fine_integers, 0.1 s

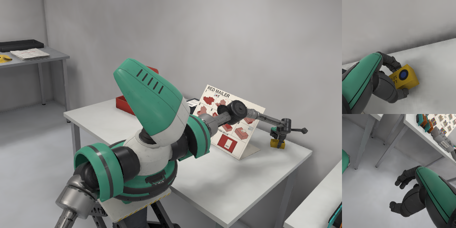R 481 -212 76, 0 0 -100, 17 99 0, 40, tips 15 19 124, 24 74 125, 6 74 125, -10 40 66, -22 39 60. L 121 916 22, -11 13 -99, 60 -78 -17, 39, tips 15 -18 124, 24 -72 125, 6 -73 125, -10 -41 61, -21 -40 55. Base. Camera 808 -581 858, -66 62 -42, 66 75 6
48054,-21234,7650,2638,31284,72,3985,1525,1914,12425,2368,7410,12537,635,7390,12521,-985,4014,6642,-2160,3863,5966,12143,91641,2247,-28221,-9543,961,3934,1521,-1835,12435,2353,-7242,12532,583,-7296,12517,-972,-4052,6100,-2064,-3956,5512,0,0,0

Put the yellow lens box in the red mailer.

48056,-21219,7650,2638,31284,73,3985,1534,1928,12421,2364,7393,12549,634,7407,12526,-995,4002,6592,-2124,3943,6000,12139,91646,2246,-28216,-9545,962,2444,1711,-4512,11739,2230,-5874,12237,536,-5936,12118,-969,-4148,5760,-2070,-3971,5342,3,10,-1
